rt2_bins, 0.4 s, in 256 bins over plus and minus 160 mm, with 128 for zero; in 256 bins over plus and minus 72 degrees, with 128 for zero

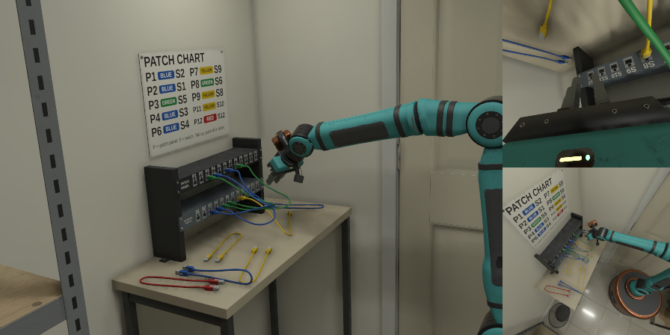R 817 -3 150, 70 -18 -70, 26 97 1, 23. Camera -174 1374 599, 60 -76 -23, -79 -61 -6

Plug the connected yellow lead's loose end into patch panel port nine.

0 98 101 122 132 139 74 202
